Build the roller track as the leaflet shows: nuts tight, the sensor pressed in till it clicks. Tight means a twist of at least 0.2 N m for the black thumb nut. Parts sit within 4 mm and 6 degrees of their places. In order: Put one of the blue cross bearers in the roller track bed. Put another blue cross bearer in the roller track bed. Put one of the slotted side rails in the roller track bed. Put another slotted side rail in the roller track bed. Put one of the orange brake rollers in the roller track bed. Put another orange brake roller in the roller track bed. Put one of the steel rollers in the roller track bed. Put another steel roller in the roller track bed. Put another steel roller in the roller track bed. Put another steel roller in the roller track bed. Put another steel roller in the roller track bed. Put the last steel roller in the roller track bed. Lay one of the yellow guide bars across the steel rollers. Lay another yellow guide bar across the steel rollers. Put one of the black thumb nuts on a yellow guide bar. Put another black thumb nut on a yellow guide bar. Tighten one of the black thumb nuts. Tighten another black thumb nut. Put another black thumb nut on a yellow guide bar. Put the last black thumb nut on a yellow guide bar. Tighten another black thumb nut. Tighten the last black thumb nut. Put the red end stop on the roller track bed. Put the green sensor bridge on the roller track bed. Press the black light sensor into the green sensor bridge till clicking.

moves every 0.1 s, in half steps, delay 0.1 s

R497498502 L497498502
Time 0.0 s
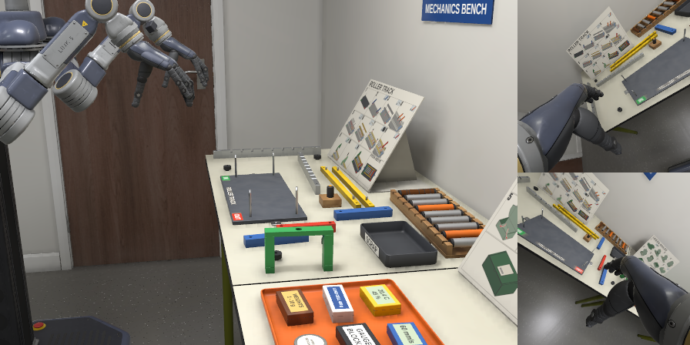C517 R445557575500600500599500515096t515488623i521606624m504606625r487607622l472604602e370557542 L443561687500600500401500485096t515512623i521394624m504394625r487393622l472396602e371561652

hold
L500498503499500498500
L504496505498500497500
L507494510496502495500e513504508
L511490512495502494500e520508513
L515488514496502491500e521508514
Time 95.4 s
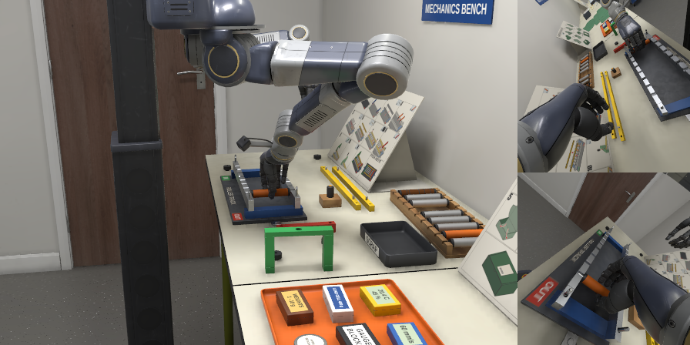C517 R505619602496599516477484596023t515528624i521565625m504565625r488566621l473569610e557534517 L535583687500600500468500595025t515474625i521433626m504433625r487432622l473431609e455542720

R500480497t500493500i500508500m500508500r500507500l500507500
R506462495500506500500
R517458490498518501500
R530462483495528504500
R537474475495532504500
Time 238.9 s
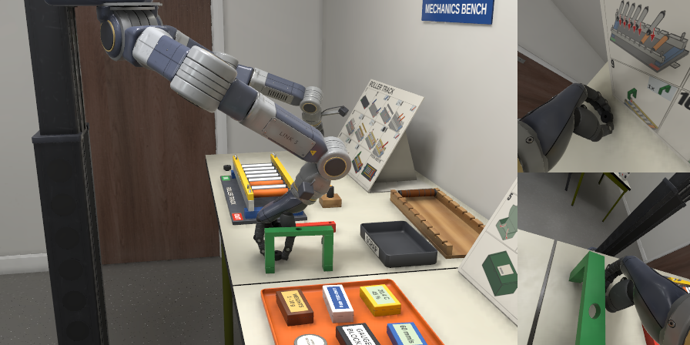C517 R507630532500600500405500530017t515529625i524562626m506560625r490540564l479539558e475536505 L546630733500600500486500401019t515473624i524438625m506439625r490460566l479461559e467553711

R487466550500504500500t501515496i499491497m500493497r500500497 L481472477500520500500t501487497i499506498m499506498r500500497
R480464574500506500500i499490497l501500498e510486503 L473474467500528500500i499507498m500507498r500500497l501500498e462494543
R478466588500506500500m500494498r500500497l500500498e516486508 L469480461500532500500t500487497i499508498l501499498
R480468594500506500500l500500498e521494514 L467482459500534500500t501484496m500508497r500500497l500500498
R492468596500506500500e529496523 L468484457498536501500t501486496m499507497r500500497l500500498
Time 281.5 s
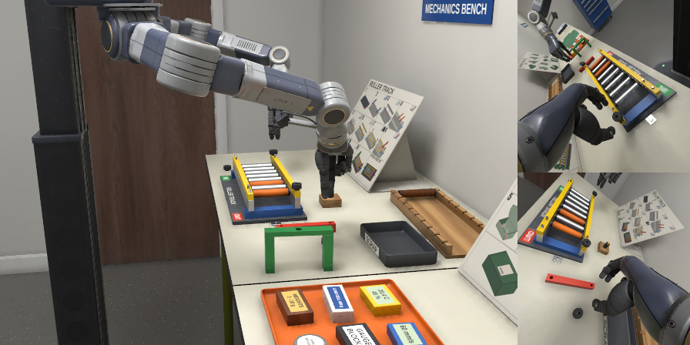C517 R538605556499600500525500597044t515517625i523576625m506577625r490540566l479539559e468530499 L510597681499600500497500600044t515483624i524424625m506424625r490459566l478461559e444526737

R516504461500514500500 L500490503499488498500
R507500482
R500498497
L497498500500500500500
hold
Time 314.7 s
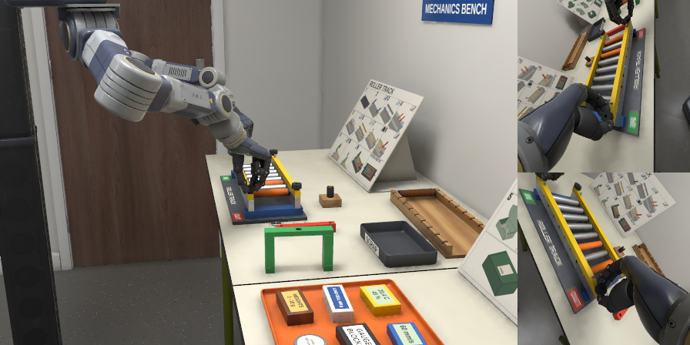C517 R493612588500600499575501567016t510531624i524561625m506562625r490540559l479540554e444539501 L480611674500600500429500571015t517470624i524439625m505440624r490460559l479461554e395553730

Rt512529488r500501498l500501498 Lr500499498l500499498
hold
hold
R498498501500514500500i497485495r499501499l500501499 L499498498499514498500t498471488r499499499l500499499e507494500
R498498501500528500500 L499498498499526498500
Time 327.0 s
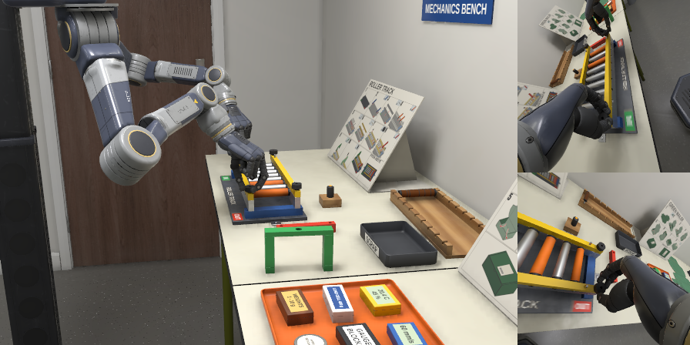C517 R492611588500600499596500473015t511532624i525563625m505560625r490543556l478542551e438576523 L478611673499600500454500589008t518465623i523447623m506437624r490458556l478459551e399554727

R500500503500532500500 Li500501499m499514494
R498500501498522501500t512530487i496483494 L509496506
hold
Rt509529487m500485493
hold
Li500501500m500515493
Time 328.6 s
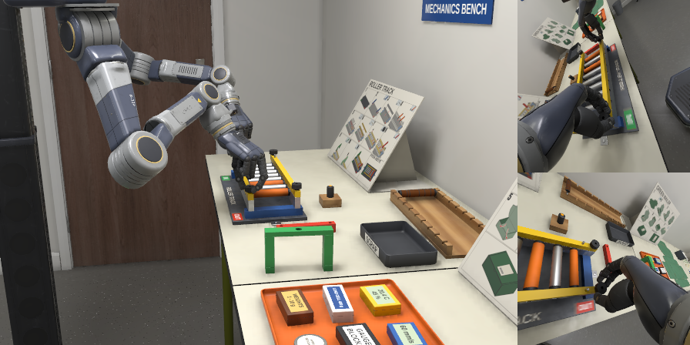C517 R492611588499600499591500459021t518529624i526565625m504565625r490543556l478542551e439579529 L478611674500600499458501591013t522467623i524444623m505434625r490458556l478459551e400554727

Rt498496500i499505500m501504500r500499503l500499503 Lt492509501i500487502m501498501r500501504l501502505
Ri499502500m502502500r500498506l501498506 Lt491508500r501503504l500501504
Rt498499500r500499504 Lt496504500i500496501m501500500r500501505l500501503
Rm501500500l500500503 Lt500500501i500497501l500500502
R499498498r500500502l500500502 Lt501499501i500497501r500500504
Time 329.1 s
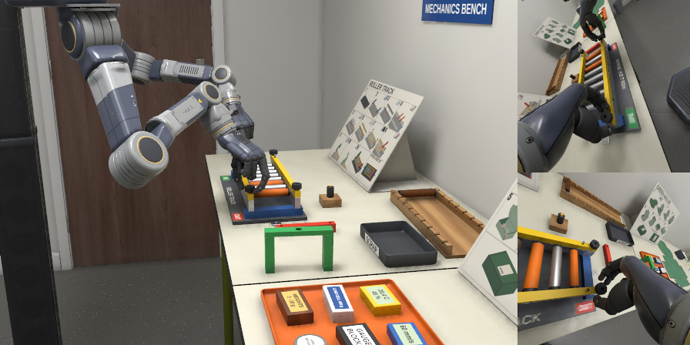C517 R493611588499600499591500459030t516524624i524570625m506569625r490541562l479539557e439579529 L480611674500600499458501591030t514477624i524432625m506431625r490460562l478460556e400554727

Rr500500502l500500502 Lt501498500r500500502l501500502
Rr500500502 Li500497501r500500502
Rr500500502 Li500496501r500500502l500500502
Ll500500502
hold
Rr500499501 Li501496501
R500500497
hold
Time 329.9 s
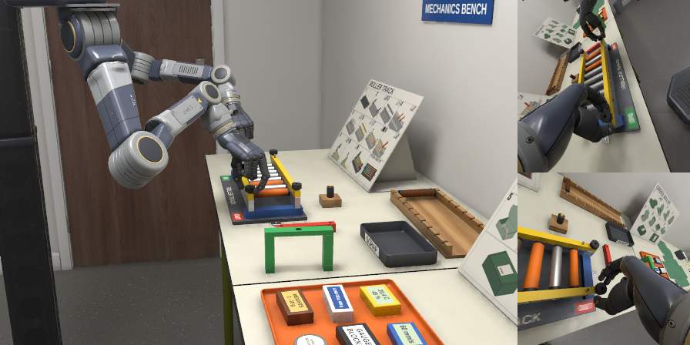C517 R493611588499600499591500459030t515524624i524569625m506569625r490540566l478540559e439579529 L479611674500600499458501591029t515475624i523432625m507431625r490460566l478461559e400554727

Li501495500
hold
hold
R499478498t500496500i500504500m500504500 L497484500i501495501
R499460498502498499500 L492468503503498500500
R504462495502486499500 L475466526503488500500i500500501
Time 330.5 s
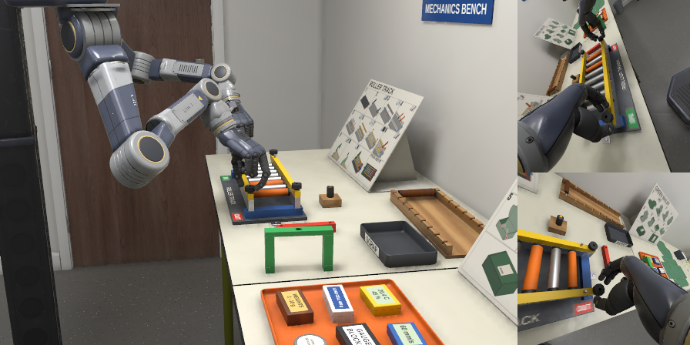C517 R493607588500600499592500460036t515521624i524572625m506572625r490540566l478540559e440578529 L479608675500600500457500590031t515475624i524427626m507431625r490460566l478461559e399552728

R512474489500474500500 L454470549500478500500i499503499
R516486488500468500500e497470460 L441474561498472501500i499504499e411492524
R516496488500464500500 L434478566500470500500e404490519
R516504485500464500500 L436482568500470500500e403492510
R518506484502464499500 L437482567498470501500e404492502
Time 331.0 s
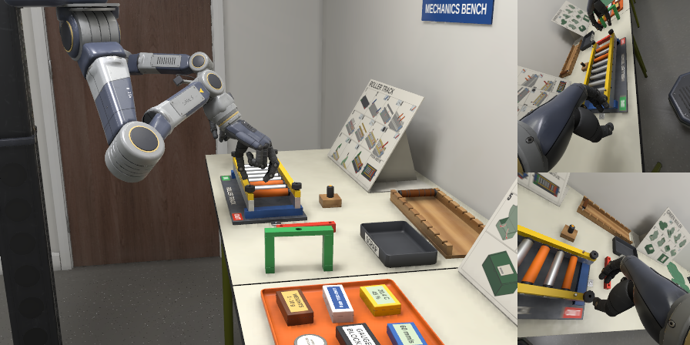C517 R498604585499600499599501489038t515520624i524573625m506573625r490540566l478540559e439571518 L464601691500600500435500576029t515475624i524431625m507431625r490460566l478461559e375550733

R519508486502462499500 L436482568501470502500e406490495
R519510486500462500500 L436482568501470502500e409490488
R518510487500464500500 L441484561498472501500e421490484
R518510487502464499500 L448486554498474501500
R518510484502464499500 L461488539501482502500
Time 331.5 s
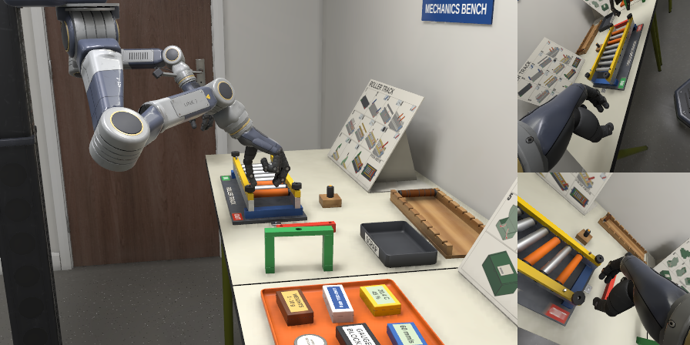C517 R503607582500600499597500525038t515520624i524573625m506573625r490540566l478540559e435562509 L447597709500600499417501555029t515475624i524431625m507431625r490460566l478461559e350548729

R518510484503464500500 L476492525501488502500
R518512487501464502500 L488496511
R518512487500464500500
R518512487502462499500
R518510484502462499500
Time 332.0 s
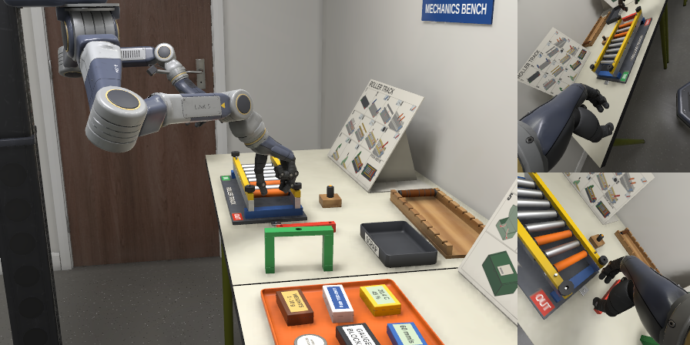C517 R509611578500600500582501558038t515520624i524573625m506573625r490540566l478540559e438551503 L444596712499600499414500551029t515475624i524431625m507431625r490460566l478461559e346548728

R516510485500464500500
R518510487500464500500
R518510487502464499500
R518510487502464499500
R516512488502462499500
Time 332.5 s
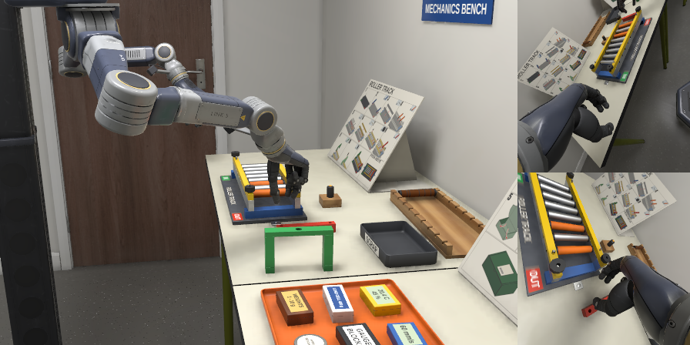C517 R514614574500600500557500582038t515520624i524573625m506573625r490540566l478540559e443546503 L444596712499600500414500551029t515475624i524431625m507431625r490460566l478461559e346547728

R518512487500462500500
R518510487500462500500
R516510488500462500500e532508523
R516512488500462500500e533504525
R519510486499464498500e537502527
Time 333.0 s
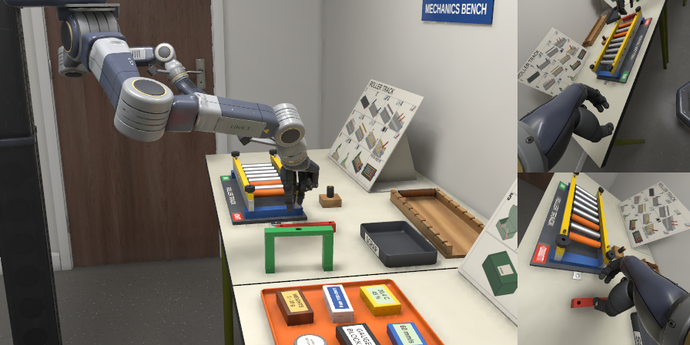C517 R520617571500600500524500597038t515520624i524573625m506573625r490540566l478540559e450550509 L444596712499600500414500551029t515475624i524431625m507431625r490460566l478461559e346547728

R518510487499464498500e541502532
R518510487500464500500e542500536
R516512488500466500500e543498538
R514514489500468500500e537496537
R508516491500478500500
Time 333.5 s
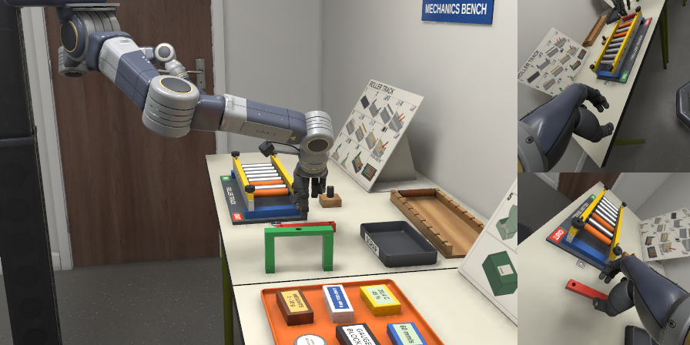C517 R525621567500600500491500600038t515520624i524573625m506573625r490540566l478540559e461550518 L444596712499600500414500551029t515475624i524431625m507431625r490460566l478461559e346547728

R504518495499488498500
hold
R499502498
R499500498500500500500
hold
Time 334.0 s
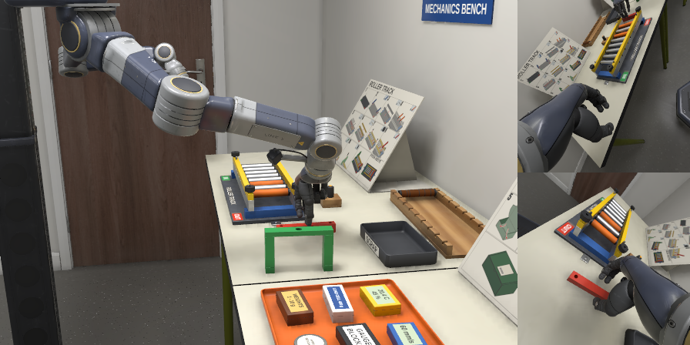C517 R526623567500600500485500599038t515520624i524573625m506573625r490540566l478540559e463550521 L444596712499600500414500551029t515475624i524431625m507431625r490460566l478461559e346547728

hold
hold
R497508500t500505500i500496500m500495500
R497518500
R498520501t500505500i500496500m500495500
R500518500t500504500i500496500m500495500
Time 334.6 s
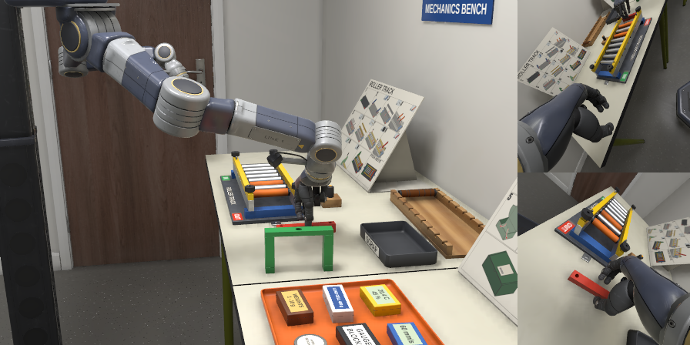C517 R525626567500600500485500599030t515524624i524570625m506569625r490540566l478540559e463552523 L444596712499600500414500551029t515475624i524431625m507431625r490460566l478461559e346547728

R498510501t500503500i500496500m500495500
R497502500t500503500i500496500m500495500
Rt500503500i500496500m500495500
Rt500504500i500496500m500495500
Ri500496500m500495500
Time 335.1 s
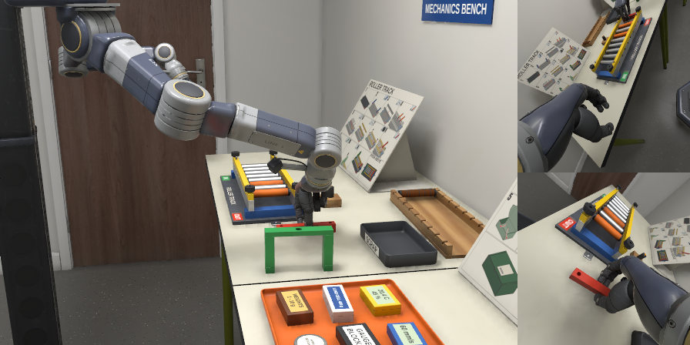C517 R525628567500600500485500599019t515529624i524564625m506562625r490540566l478540559e463553523 L444596712499600500414500551029t515475624i524431625m507431625r490460566l478461559e346547728

Rt500504500i500496500m500499500
Rt500499500i500496500
Ri500496500
Rt500504499i499499500m500497499
Rt501514496i499497498m500493497r500500498l501500499
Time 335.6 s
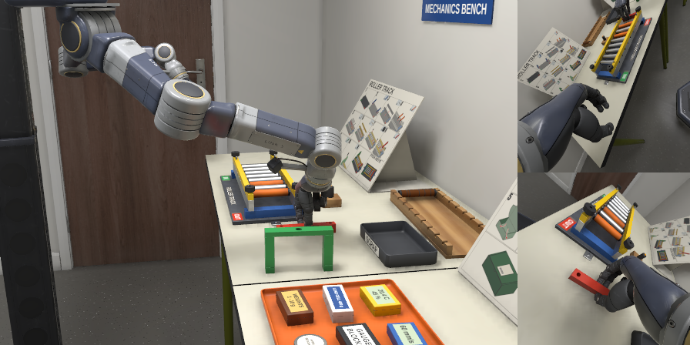C517 R526628567500600500485500599017t515528625i524559626m506560626r490540566l478540559e463553523 L444596712499600500414500551029t515475624i524431625m507431625r490460566l478461559e346547728

R499496498t502521494i499494497m499490496r500500497l501500497
R499482498t502521493i499492497
R497462502i498491497m499490495r500500497
R491438512t501519494i498491497r500500497l500500498e498472477
R484420522l500500498e493464470
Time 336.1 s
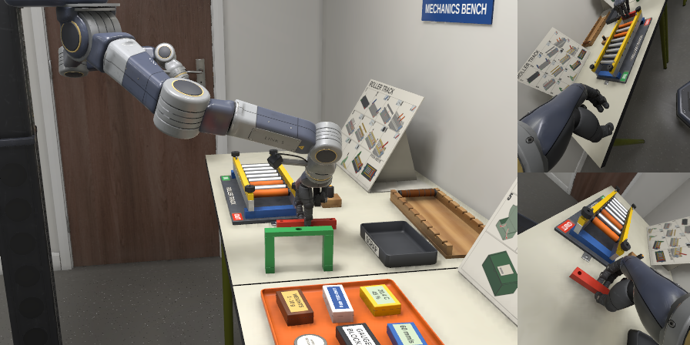C517 R525622568500600500485500599013t516532624i523560625m506559625r490540562l479540556e462549520 L444596712499600500414500551029t515475624i524431625m507431625r490460566l478461559e346547728

R471420539r500500497l500501498e491468472
R462428556e491474477
R457440567r500501497l500501498e494480485
R454452572e500484493
R452464573e504488499
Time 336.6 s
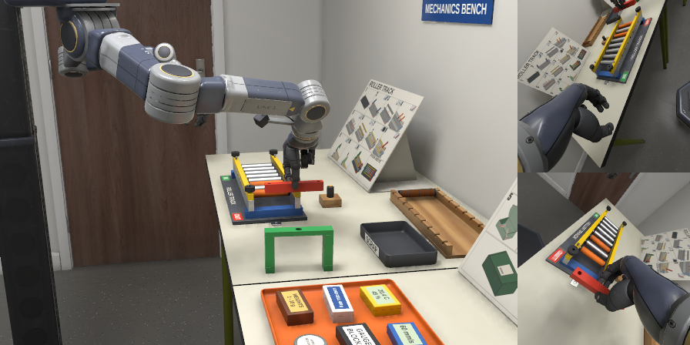C517 R516603581500600500485500599013t516532624i523560625m506559625r490540558l478541553e460542514 L444596712499600500414500551029t515475624i524431625m507431625r490460566l478461559e346547728

R455476571m500490496r500501499l500501498e508492504
R461496559e509502508
R469516545e506512511
R482526526t500519493r499501499e503516510
R492526509e500514507
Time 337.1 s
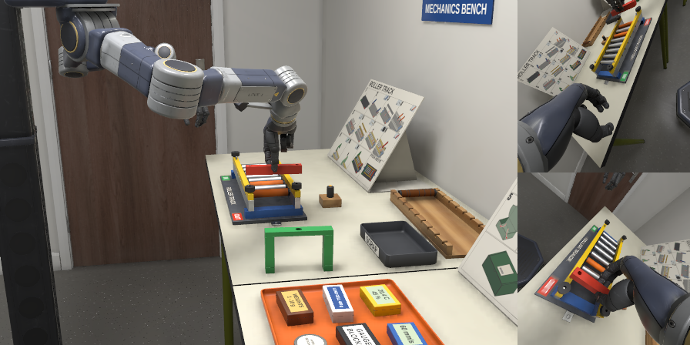C517 R506602598500600500485500599013t516532624i523560625m506559626r490541557l478542551e462543516 L444596712499600500414500551029t515475624i524431625m507431625r490460566l478461559e346547728

R497516500
R499504498
R499500498
hold
hold
R499502498503498498500
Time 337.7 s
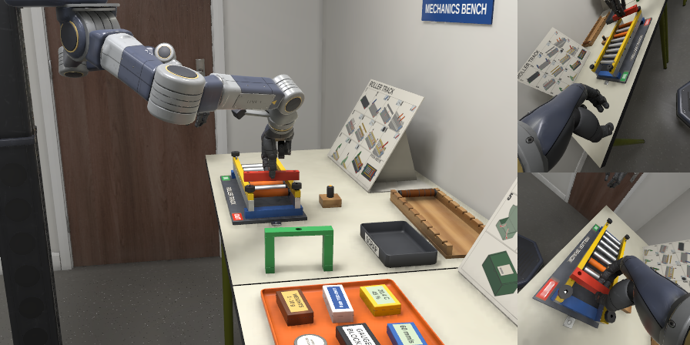C517 R506605598500600500485500599013t515532624i523560625m506559626r490542556l478542551e462544516 L444596712499600500414500551029t515475624i524431625m507431625r490460566l478461559e346547728

R499506498505494496500
R496504498
R497502500500496500500
R497502500500498500500
R497502500
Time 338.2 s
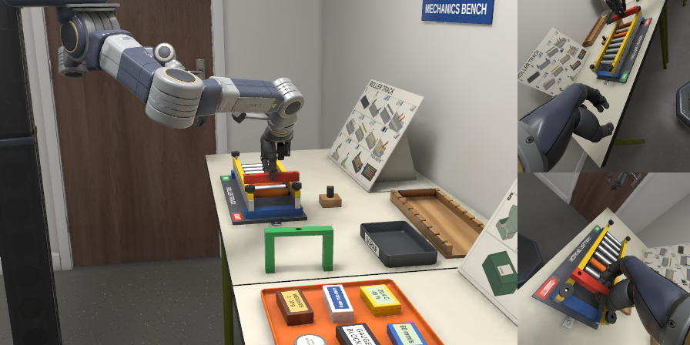C517 R506606598501600502482498598013t515532624i523560625m506559626r490542556l478542551e461546516 L444596712499600500414500551029t515475624i524431625m507431625r490460566l478461559e346547728

R499504498
R499504498
R497504500
R497504500
hold
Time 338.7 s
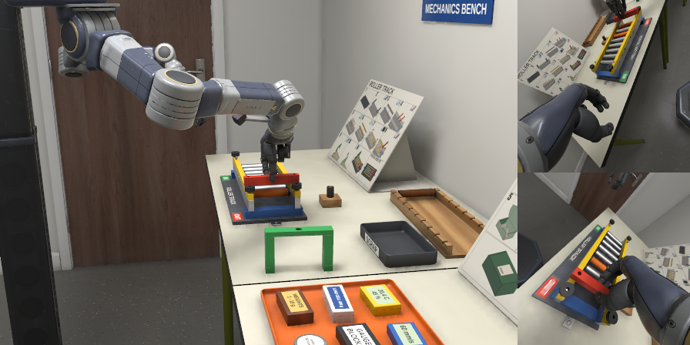C517 R506608598501600502482498598013t515532624i523560625m506559626r490542556l478542551e461547517 L444596712499600500414500551029t515475624i524431625m507431625r490460566l478461559e346547728

R499500498
hold
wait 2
R497502500
R499504498
R499506498t500518494i499491497m499489494r500501499
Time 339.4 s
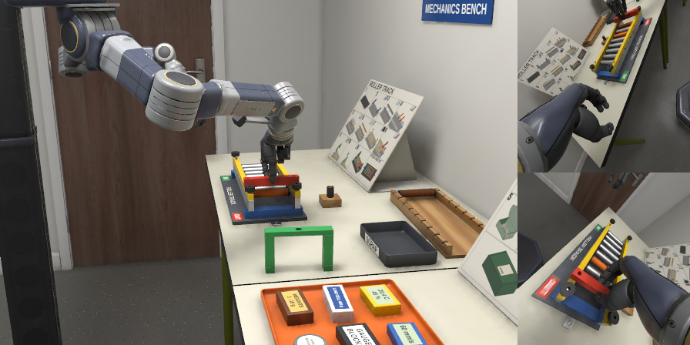C517 R506609598501600502482498598013t515532624i523560625m506560626r490542556l478542551e461547517 L444596712499600500414500551029t515475624i524431625m507431625r490460566l478461559e346547728

R499506498
hold
hold
hold
Rt500509498i499496499m500494498
Rt500501500i500500501m500499500
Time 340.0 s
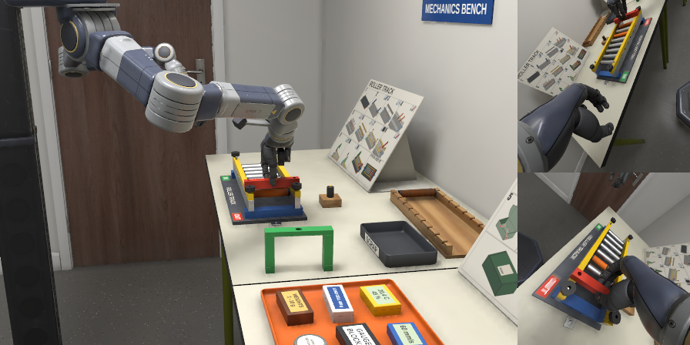C517 R506610598501600502482498598013t515532624i523560625m506559625r490543556l478542551e461548517 L444596712499600500414500551029t515475624i524431625m507431625r490460566l478461559e346547728

Rt500499500i500502500m500502500
Rt500498500i500503500m500503500
Rt500497499i500504499m500504499
Rt500495500i500505500m500506500r500499502l500499501
Rt500497500r500498506l501497503
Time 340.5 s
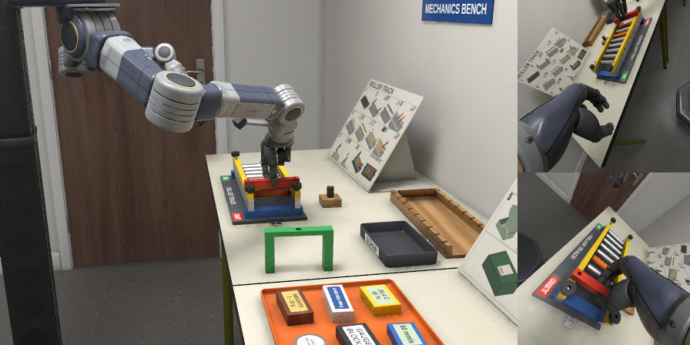C517 R506610598501600502482498598022t515528624i523565625m506564625r490542556l478542551e461548517 L444596712499600500414500551029t515475624i524431625m507431625r490460566l478461559e346547728

Ri500503500r500498506l500499504
Rr500498504l500499503
Rr500500504l501499506
Rr500500504
hold
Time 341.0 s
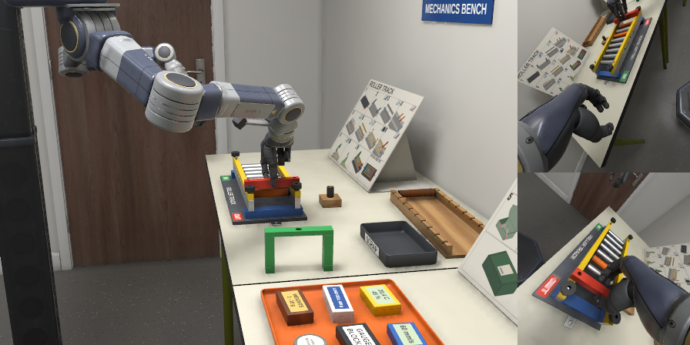C517 R506610598501600502482498598027t515526624i523568625m506567626r490540564l479539558e461548517 L444596712499600500414500551029t515475624i524431625m507431625r490460566l478461559e346547728

Rr500500502
hold
hold
R499482496t500491500i500509500m501509500
R499464486
R505460456500502500500e487476475
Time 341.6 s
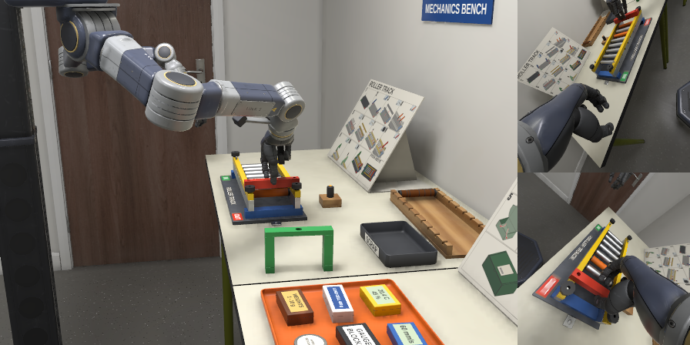C517 R506606597501600502482498598039t515520624i523574625m506574626r490540566l479539559e460546516 L444596712499600499414500551029t515475624i524431625m507431625r490460566l478461559e346547728

R510466426500504500500e475476466
R511480407500504500500e468488467
R512494399498504501500e466496471
R515502396498504501500e469496475
R516504398498504501500e476494481
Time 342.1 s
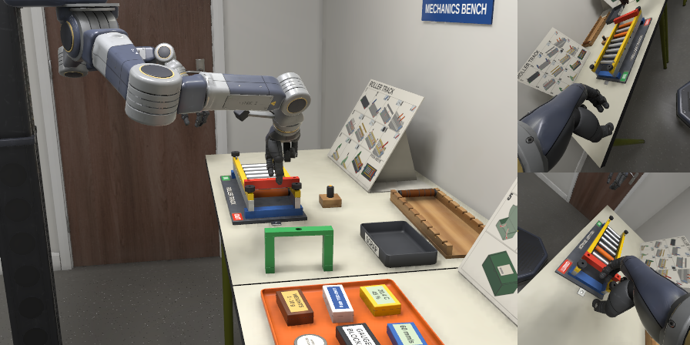C517 R510601572501600502486499599044t515517624i523577625m507576626r490540566l479539559e451543507 L444596712499600500414500551029t515475624i524431625m507431625r490460566l478461559e346548728

R514504398498504501500e478494484
R514504398498504501500e483494488
R514502398500504500500e491494492
R515502396498504501500e496492495
R515504396498504501500e504490499
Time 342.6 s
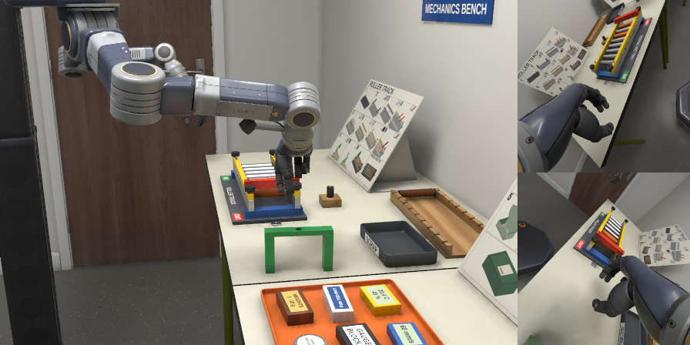C517 R515603543501600501490499599044t515517624i523577625m507576626r490540566l479539559e447541503 L444596712499600500414500551029t515475624i524431625m507431625r490460566l478461559e346548728

R515504399498504501500e511490504
R512504406498504501500e519488508
R511506417498504501500
R507512442
R503516468
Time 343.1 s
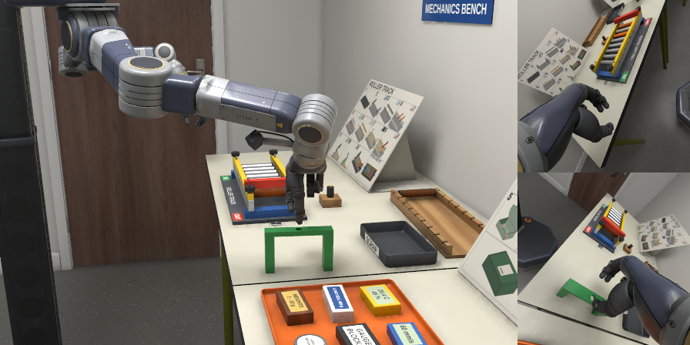C517 R519605519500600501493499600044t515517624i523577625m507576626r490540566l479539559e451539506 L444596712499600500414500551029t515475624i524431625m507431625r490460566l478461559e346547728

R500510487
hold
hold
hold
hold
hold
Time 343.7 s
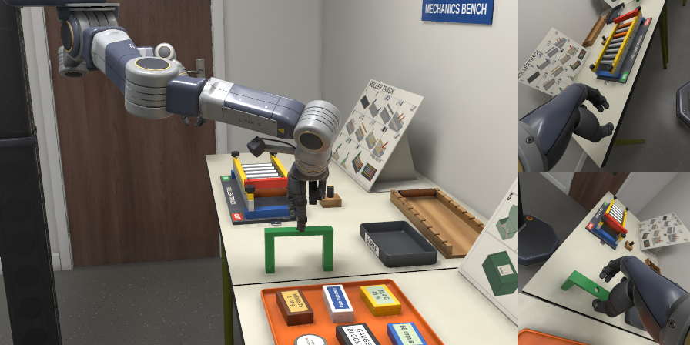C517 R519606518499600501493499600044t515517624i523577625m507576626r490540566l479539559e453540507 L444596712499600500414500551029t515475624i524431625m507431625r490460566l478461559e346547728

hold
hold
R497498502
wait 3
R497510502499500498500t500506500i500496500m500494500
R496520505
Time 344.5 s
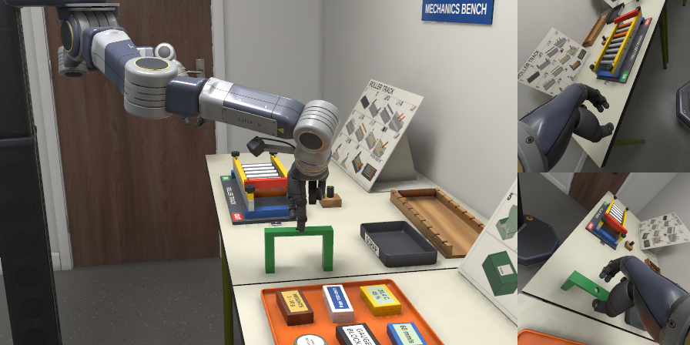C517 R519607518500600501493499600044t515517624i523576625m507576626r490540566l479539559e452540506 L444596712499600500414500551029t515475624i524431625m507431625r490460566l478461559e346547728

R497522502i500496500m500494500
R498518501t500504500i500496500m500494500
R498510501t500504500i500496500m500494500
Rt500504500i500496500m500494500
Rt500504500i500496501m500494500
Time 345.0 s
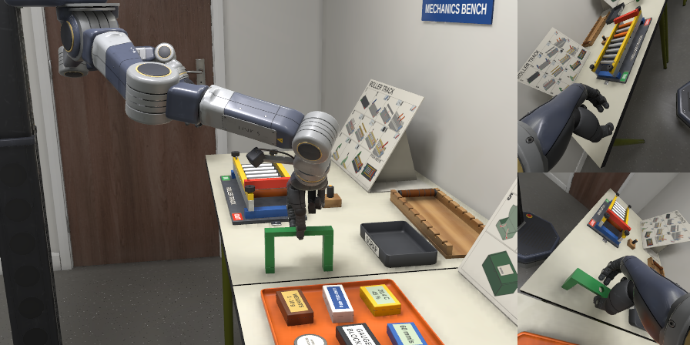C517 R519612518500600500493500600028t515525624i523570625m507566626r490540566l479539559e452542507 L444596712499600500414500551029t515475624i524431625m507431625r490460566l478461559e346547728

Rt500504500i500496501m500494500
Rt500499500i500495500m500499499
Rt500499500i500493500
R497498500i500493500
Ri500494500
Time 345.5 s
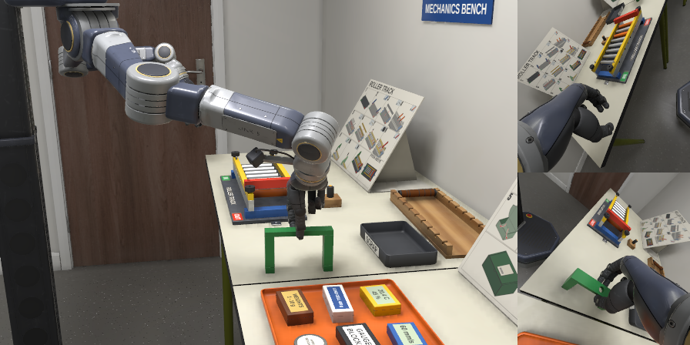C517 R519611518500600500493500600023t515525625i524563626m507563625r490540566l479539559e452542507 L444596712499600500414500551029t515475624i524431625m507431625r490460566l478461559e346547728

Rt501507499i500498499m499498500
Rt501516496i499496497m499495498r500500498l500501498
Rt502523493i498492496m499491496r500500497l501500497
Ri498490496
R498494501t502520494m500491496r500500497l501500497
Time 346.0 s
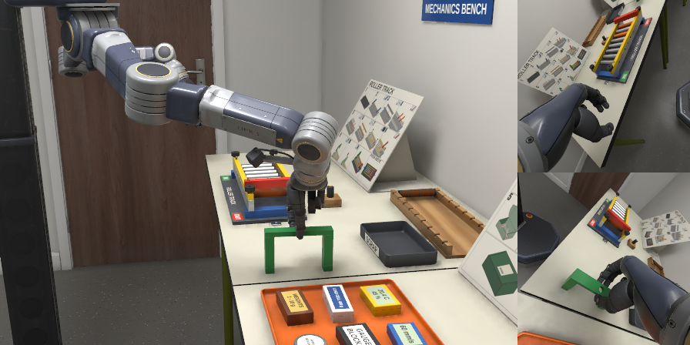C517 R519611518500600500493500600019t515528624i523562625m506562625r490540564l479539557e452542507 L444596712499600500414500551029t515475624i524431625m507431625r490460566l478461559e346547728

R498478501i499489496r500500497
R498456504l500500498
R494434519r500500497l500500498e482470479
R491420542e481460474
R486424565i498490497r500501497l500501498
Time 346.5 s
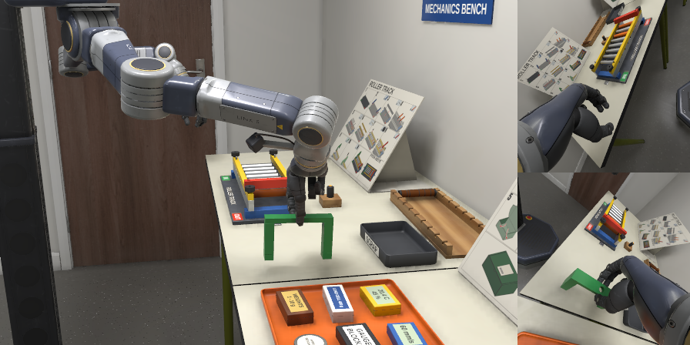C517 R518601521500600500493500600019t515528624i524561625m507562625r490540560l479539554e449536503 L444596712499600500414500551029t515475624i524431625m507431625r490460566l478461559e346547728

R483438585
R484454596500498500500
R484464602r500501498l500501499e502492499 L498500501
R483474605503498500500e510490503
R482480606e516496508
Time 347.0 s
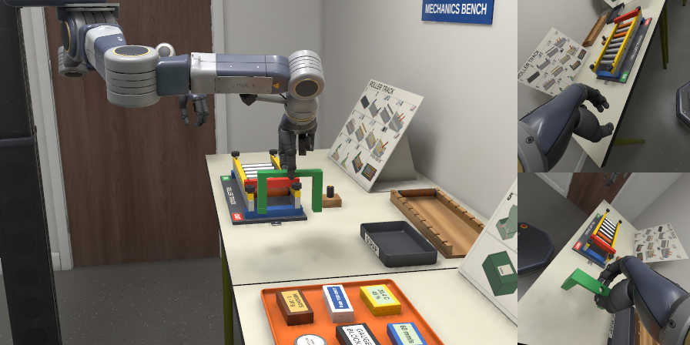C517 R514587547500600499492501600019t515528624i524562625m507562625r490541557l479540552e447533501 L444596712499600500414500551029t515475624i524431625m507431625r490460566l478461559e346548728

R482484606r499501499l500501499e522500513
R482488606500498500500e528500517
R482490606e533498521
R483490608502498499500e540496527
R482492606502498499500e544494532
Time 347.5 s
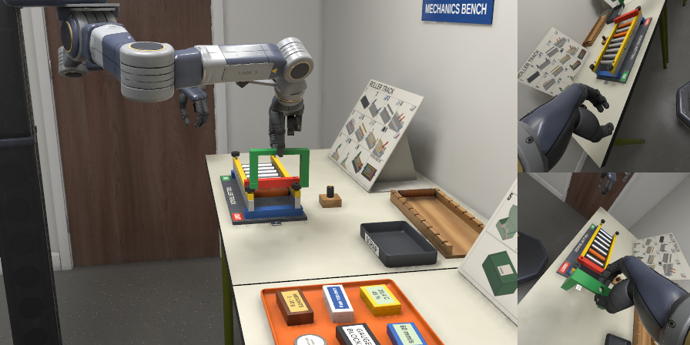C517 R510583576500600500491500600019t515528624i524562625m507562625r489542556l478542551e455532506 L444596712499600500414500551029t515475624i524431625m507431625r490460566l478461559e346547728

R482494606e545498537
R482492606502498499500e551494545
R482492606e551490549
R482492606e551490555
R482490606500498500500e552494566
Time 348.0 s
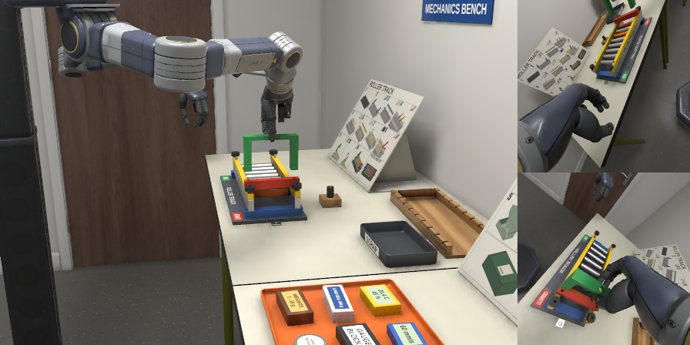C517 R505582607500600500489500599019t515528624i524562625m507562625r489542556l478542551e469530519 L444596712499600500414500551029t515475624i524431625m507431625r490460566l478461559e346547728

R482492606e550492570
R482492606502498499500e546492575
R482492606e542488581
R483492605502498499500e536488583
R482492603e531492589
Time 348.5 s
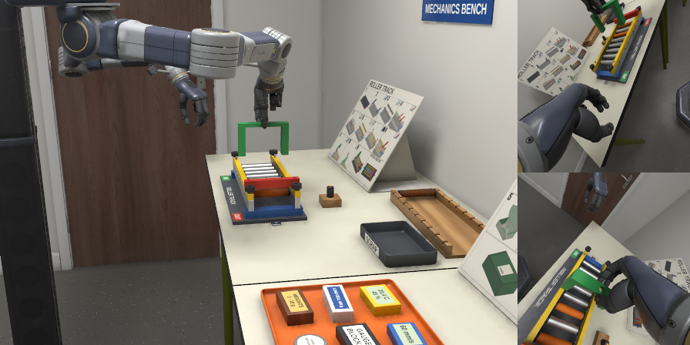C517 R500580637500600500487500599019t515528624i524562625m507562625r489542556l478542551e481527541 L444596712499600500414500551029t515475624i524431625m507431625r490460566l478461559e346547728

R481492602e524496589
R483500595502498499500e517496587
R486508588e510502584
R488518571e505510574
R489528553e499516553
